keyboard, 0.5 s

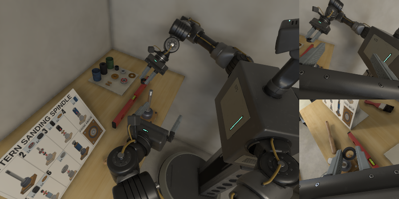R 38 561 613, -54 71 -45, -64 0 77, 31. L 90 429 318, 50 7 86, 86 -14 -49, 110. Camera 829, 9 75 65, 99 -11 0

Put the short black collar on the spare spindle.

R> d34 f18 s35 x15
